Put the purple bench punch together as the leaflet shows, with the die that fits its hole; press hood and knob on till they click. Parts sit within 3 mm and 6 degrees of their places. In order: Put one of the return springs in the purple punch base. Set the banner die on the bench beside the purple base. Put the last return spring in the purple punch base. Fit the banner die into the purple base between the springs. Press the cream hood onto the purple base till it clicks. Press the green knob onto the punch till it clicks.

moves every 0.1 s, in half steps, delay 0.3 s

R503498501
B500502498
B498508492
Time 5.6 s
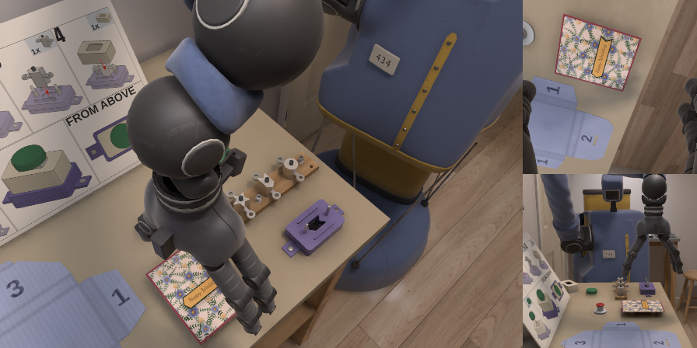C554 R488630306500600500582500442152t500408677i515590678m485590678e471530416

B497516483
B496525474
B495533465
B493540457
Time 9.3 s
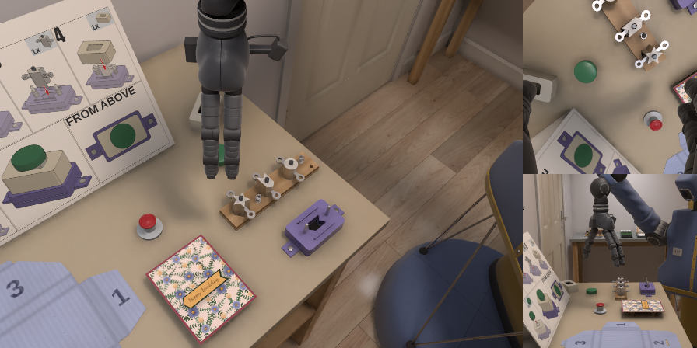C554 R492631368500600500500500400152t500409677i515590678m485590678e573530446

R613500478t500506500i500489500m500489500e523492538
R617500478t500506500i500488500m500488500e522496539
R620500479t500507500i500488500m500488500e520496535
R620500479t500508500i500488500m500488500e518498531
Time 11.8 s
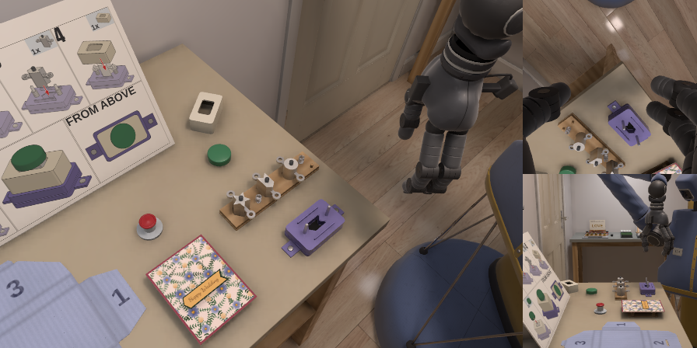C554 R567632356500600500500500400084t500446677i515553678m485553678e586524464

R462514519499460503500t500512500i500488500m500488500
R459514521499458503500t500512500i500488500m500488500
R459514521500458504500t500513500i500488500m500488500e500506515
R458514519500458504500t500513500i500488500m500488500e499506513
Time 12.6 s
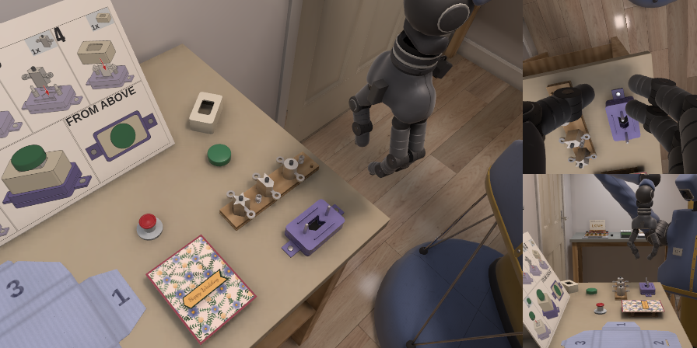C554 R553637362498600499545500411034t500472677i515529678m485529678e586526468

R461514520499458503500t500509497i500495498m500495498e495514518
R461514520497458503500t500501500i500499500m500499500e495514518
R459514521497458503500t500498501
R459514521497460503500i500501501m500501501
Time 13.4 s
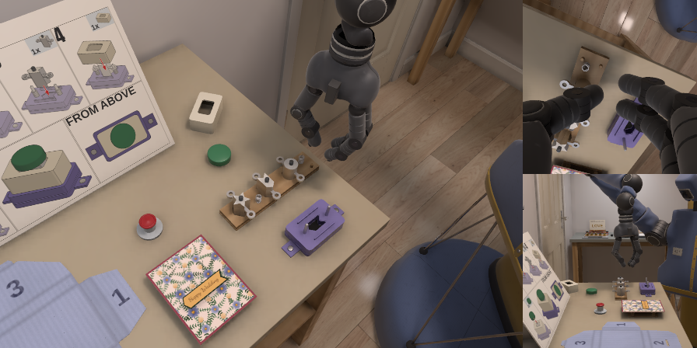C554 R534644372498600493589499455014t500481677i515518678m485518678e584531474

R491528504499488503500
R500518500
hold
R501498497
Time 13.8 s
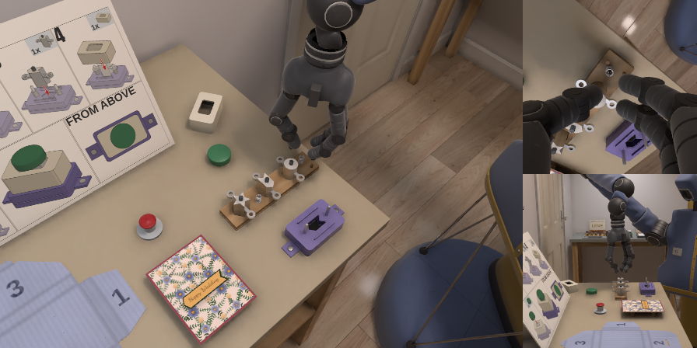C554 R528650375499600492597499477015t500481677i515518678m485518678e581534476

hold
R502500499
R502512499
R503524497
R503528497
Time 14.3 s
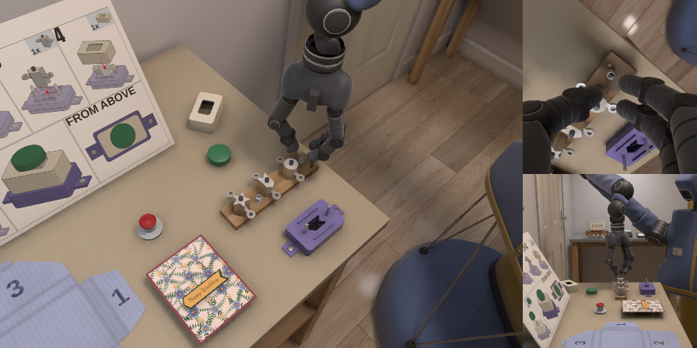C554 R527652375498600492597500477015t500481677i515518678m485518678e581535476

R501524497
R501520497
R501518497t500505500i500496500m500496500
R501512497i500495500m500495500
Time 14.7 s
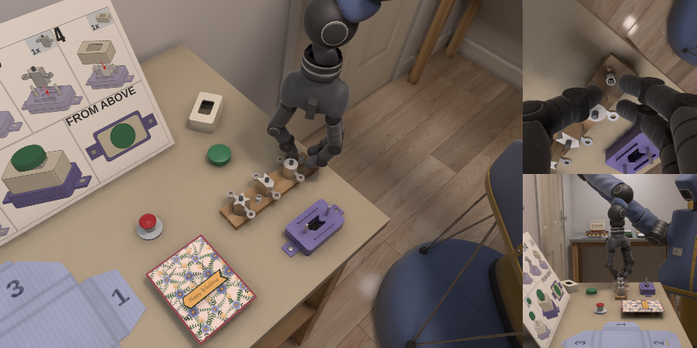C554 R527657375498600492597500477015t500481677i515518678m485518678e578537476

R502504499t500505500i500495500m500495500
Rt500505500i500495500m500495500
Rt500505500i500495500m500495500
Rt500500499i500499500m500494500
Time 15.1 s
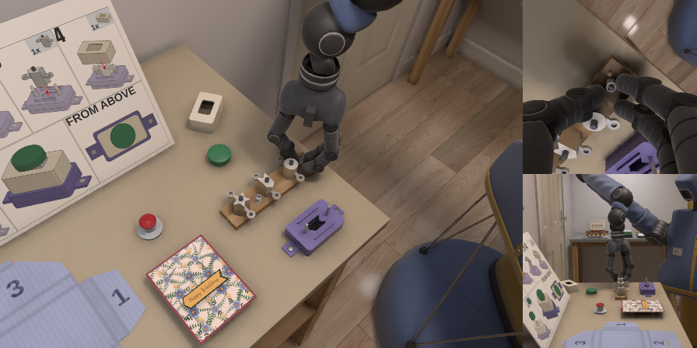C554 R527661375498600492597500477007t500485677i515515678m485515678e576539476

Rt500502498i500497498m500499499
Rt500504498i500496498m500500499
hold
hold
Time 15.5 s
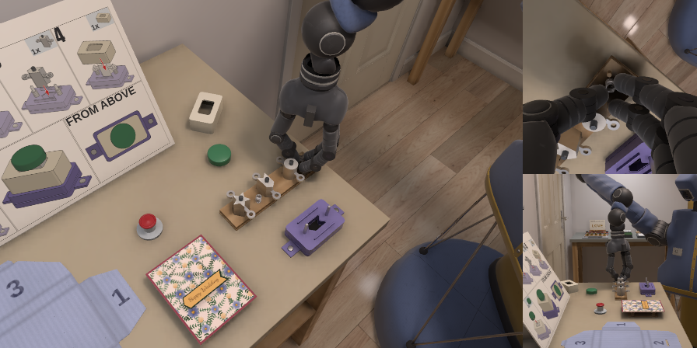C554 R527660375498600492597500477001t500487677i515513679m485509678e576540476

R503478497e509490496
R503458497e518480496
R504436489500498500500e524474494
R510432478501494497500e520472487
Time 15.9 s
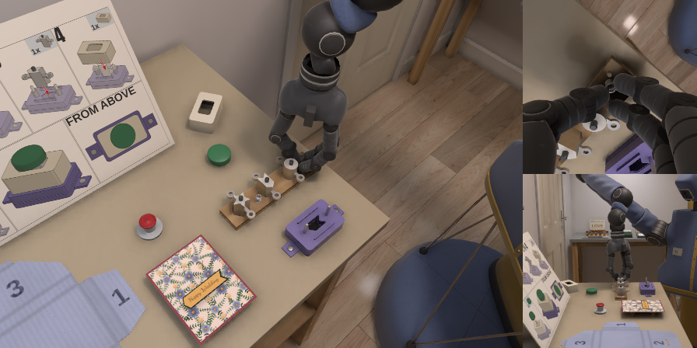C554 R527660375498600492597500477000t500488676i515513679m485509677e576540476

R518444448502488499500e507472462
R526466416500480500500e491478441
R531486398500476500500e479484428
R531496398500476500500e474490428
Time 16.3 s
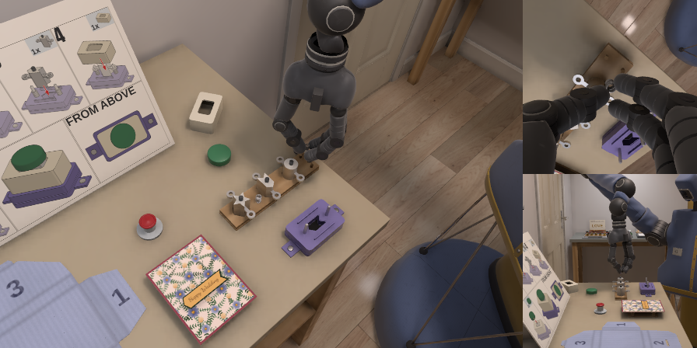C554 R528650373499600492598500479000t500488676i515513679m485509677e581534475

R529500413500478500500e476494436
R524504430500482500500e479500453
R517512455497490499500e481506471
R509520476497496499500e482512488
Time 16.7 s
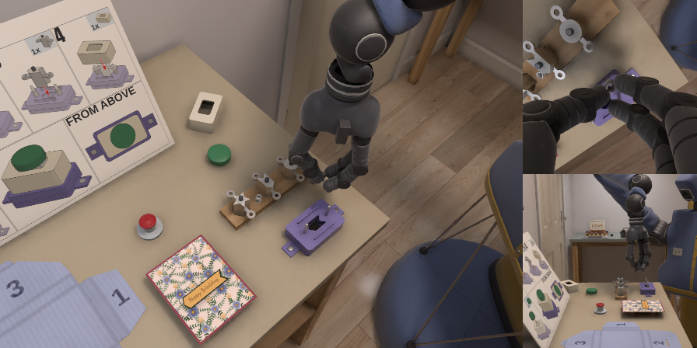C554 R534646352500600493600500496000t500488676i515513679m485509677e578529460

R503514492e487512499
hold
hold
hold
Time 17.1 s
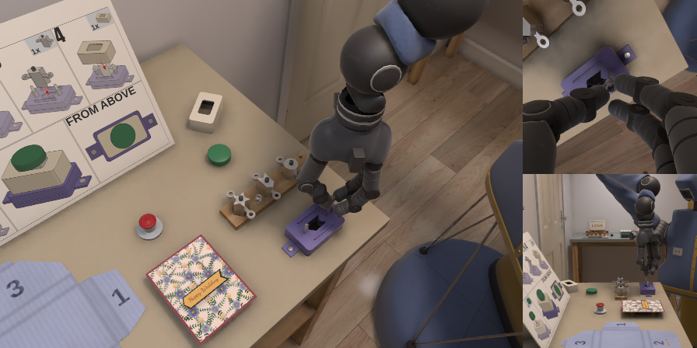C554 R537649345501600492600499503000t500488676i515513679m485509677e575529452

R504504498501500502500
R504510500
R504512498
R502510499
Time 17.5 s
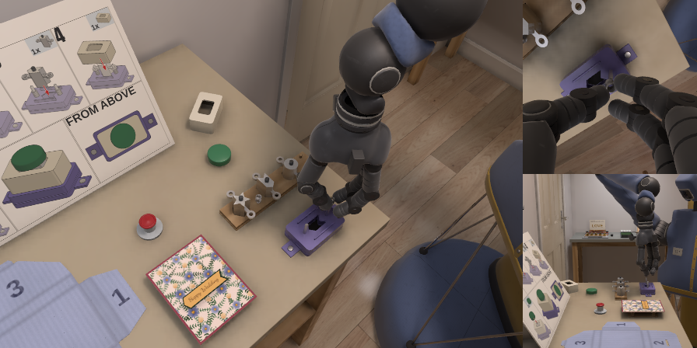C554 R537649344501600492600499503000t500488676i515513679m485509677e574530452

R502514499
R502520499t500501500
R501524497i500499500
R501522497t500499500i500501500m500501500
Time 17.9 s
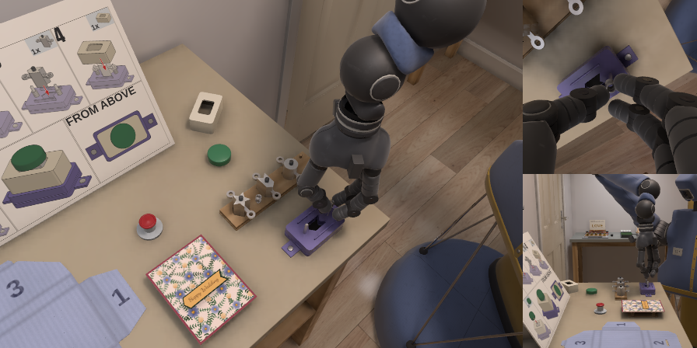C554 R537652345500600492600500503000t500488676i515513679m485509677e573531452

R504514498t500498500i500502500m500503500
Rt500497500i500503500m500504500
Rt500496500i500505500m500505500
Rt500497499i500503500
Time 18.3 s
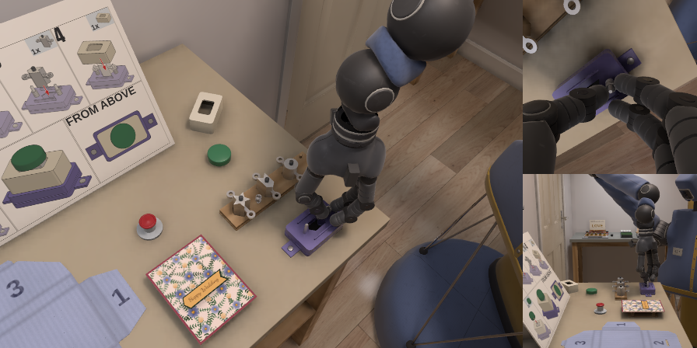C554 R537657345500600492600500503002t500487677i515514679m485510677e571533451

Rm500503500
R501494497t500499500
R501476497i500499499
R498456501500496500500t500495500i500503499m500505500
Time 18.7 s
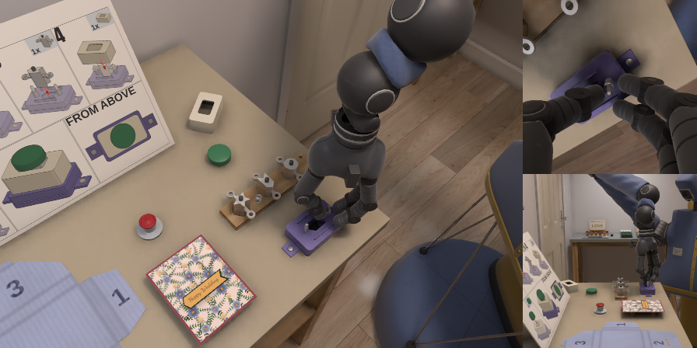C554 R538657345500600492600500503010t500483677i515518679m485514677e570534451

R479444512503486501500t500492500i500507499m500509500e529474502
R452444526504472500500i500507500m500508501e532470492
R424462541507456501500e523474483
R405484553508446503500e510482474
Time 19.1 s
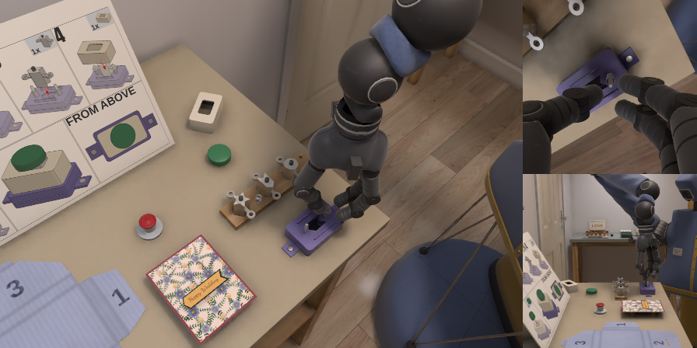C554 R537651345500600492600500505016t500480676i515519678m485518677e572532452

R407500552509448505500e504486470
R423506543508454503500
R451514528506470504500
R475520513503484503500
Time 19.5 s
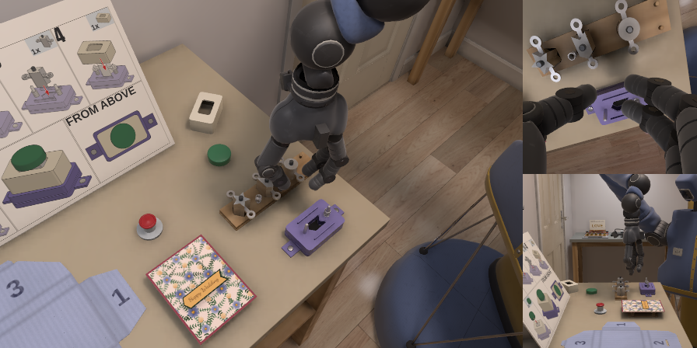C554 R520645354502600497593500536027t500474676i515524678m485524678e577526449

R493514503
hold
R502500499501500502500
hold
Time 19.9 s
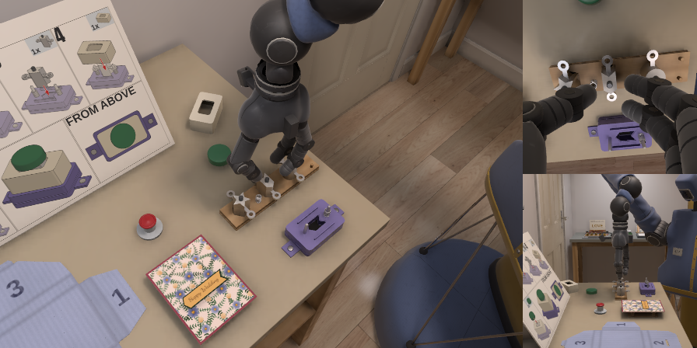C554 R511648360501600500585499553027t500474676i515524678m485524678e577526445

R501500497
R501512497
R502524499501502502500
R502528499
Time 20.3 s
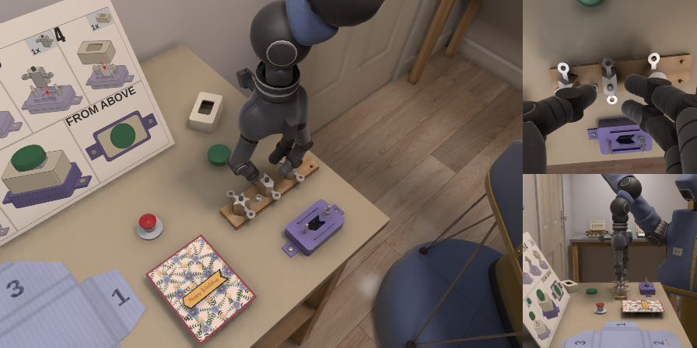C554 R511649360500600500584500554027t500474676i515524678m485524678e576526445

R502524499
R504522498
R504520498t500504500i500496500m500495500
R502512499i500495500
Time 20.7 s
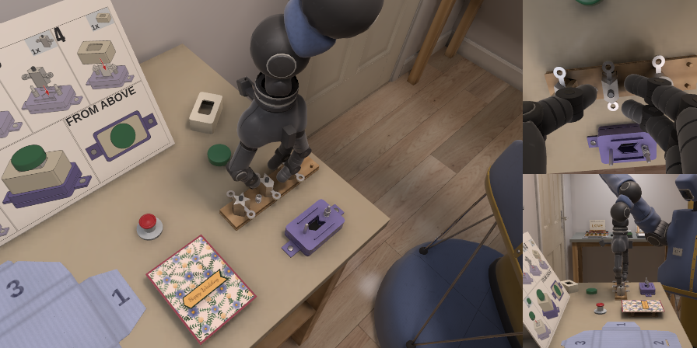C554 R510654360500600500585500553027t500474676i515524678m485524678e574528445

R502504499t500505500i500495500m500494500
Rt500504500i500495500m500494500
Rt500504500i500495500m500494500
R501498497t500499500i500495500m500499499
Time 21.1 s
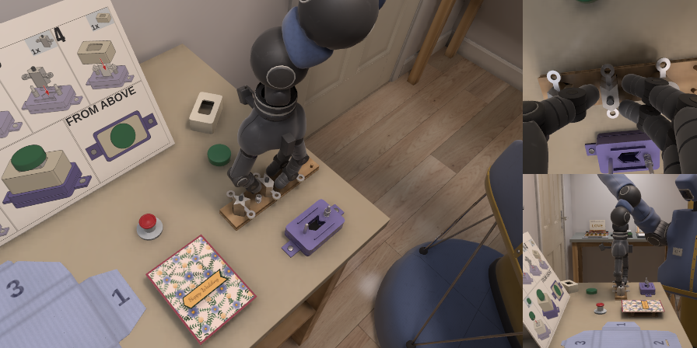C554 R510658360500600500585500553020t500478676i515521678m485520678e572530446

Rt500499500i500495500m500500499
Rt500501500i500499500m500497499
Rt500507498i500498499m500494499
R502494499t500510497i500496498m500492498
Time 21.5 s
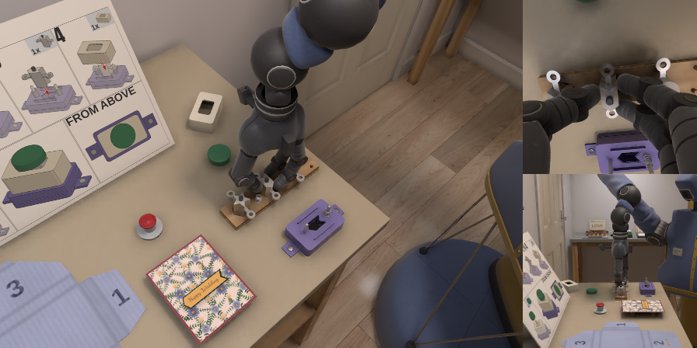C554 R511658360500600500585500553015t500480677i515516678m485518679e572530446

R502476499i500495498e511488495
R502456495500504500500t500509497i500494498m500492498
R502446479500522500500i500493497m500491497
R503454462500542500500t500509496
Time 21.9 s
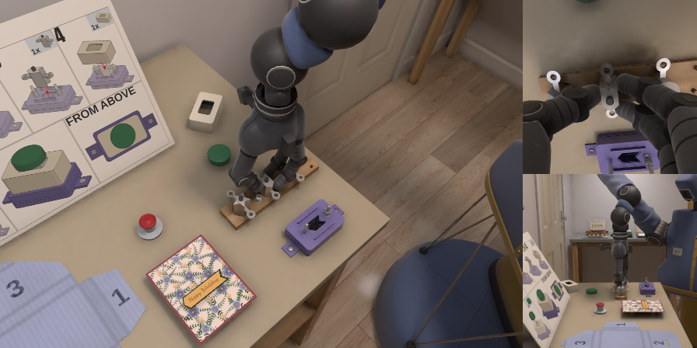C554 R511657360500600500585500553012t500481677i515515678m485517678e572530446

R499468448500558500500t500510496i500493497
R500484441502566499500t500511496i500492497m500490496
R501494438502570499500e469522459
R503498437500570500500e469524459
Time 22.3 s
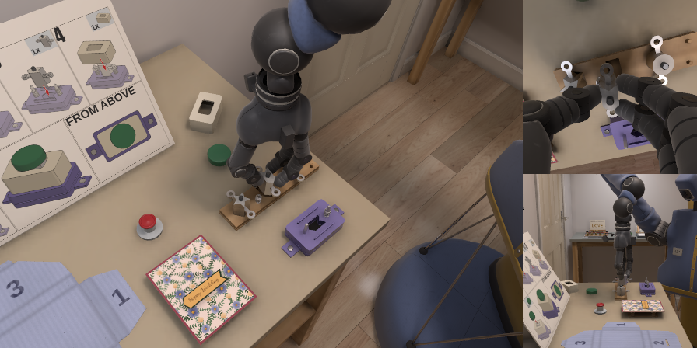C554 R511649357500600500592500539012t500481677i515515678m485516679e574527443

R502496440500570500500e468526464
R501502443500568500500e466530463
R501508447500562500500e467530466
R502518455500552500500e469532470
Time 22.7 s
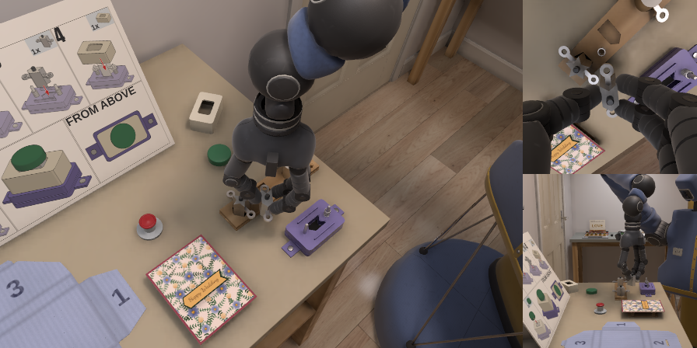C554 R510647345500600501600500491011t500481676i515515678m485516678e569531435

R500528471500534500500
R502538484500518500500
R501534493
R503524497
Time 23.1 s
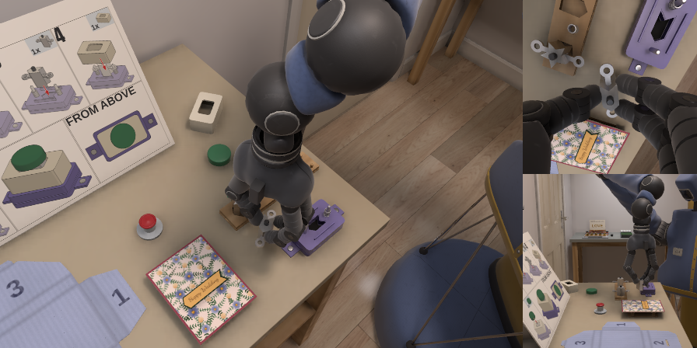C554 R510649334501600501586500449011t500481676i515515678m485516678e563536428

R502516499
R504514498
hold
R501502497t500509497i500494498m500493498
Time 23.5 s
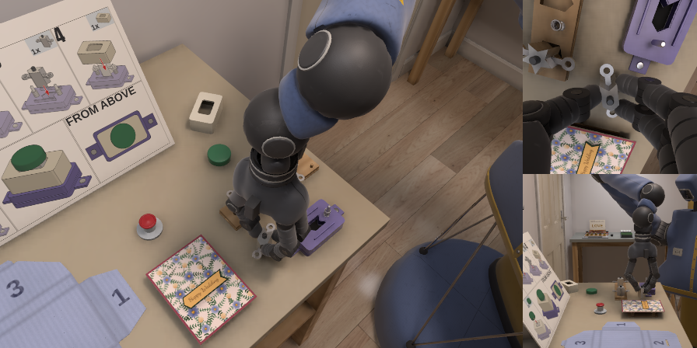C554 R510657332501600501582500443011t500481676i515515678m485516678e559541427

Rt500503499i500498499m500498499
R502496499t500499500i500501500m500501500
R502496499t500498500i500502500m500502500
Rt500497500i500503500m500503500
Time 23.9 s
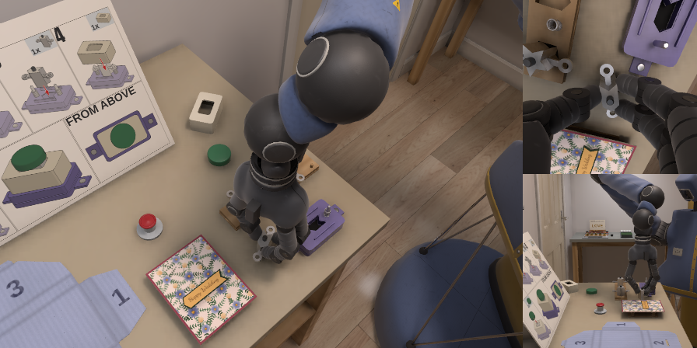C554 R510659332501600501582500443011t500481676i515515678m485516678e558542427

Rt500496500i500504500m500504500
Rt500495500i500506500m500505500
Rt500498500
hold
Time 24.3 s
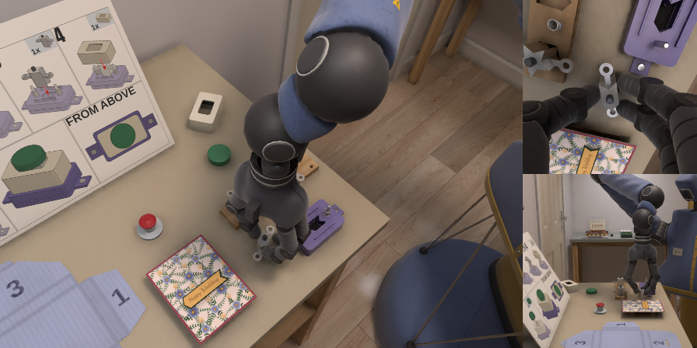C554 R510658332501600501582500443016t500479677i515517678m485518679e558542428

R501494497
R501478497
R503460501t500505500i500496500m500495499
R502442519501492502500t500503499i500498500m500497499e528468514
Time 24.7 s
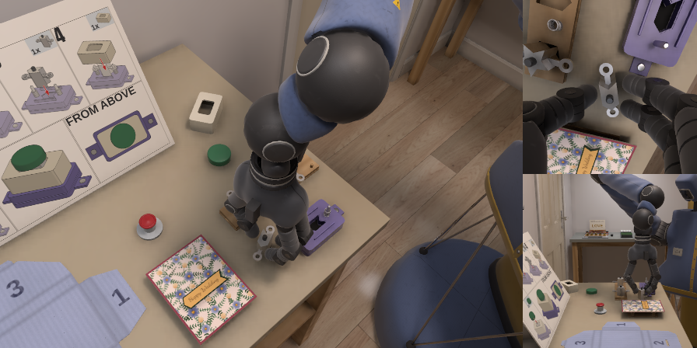C554 R510658332501600501582500443025t500475677i515523678m485523679e558542428

R500438544501482502500t500506498i500495499m500494498e535460530
R498456575500472500500t500501500i500499500m500499500e534468557
R494482595500466500500t500505499i500497499m500497499e528482573
R492504591500468500500t500500501i500499501m500500501e520494570
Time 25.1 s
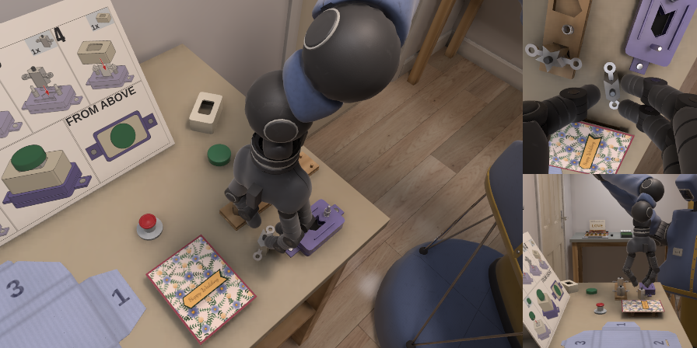C554 R510650335500600501584501446019t500479676i515521678m485520678e561539429

R495514572500474500500t500502500i500498500m500498500e513502553
R499526538502484499500t500499501i500500501m500500501
R501528513
R504518498
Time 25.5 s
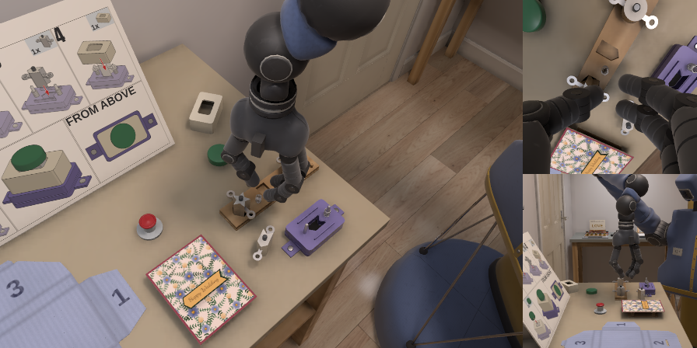C554 R508647353500600500594500466014t500482676i515518678m485518678e568533442

hold
R502498499
hold
R501500497
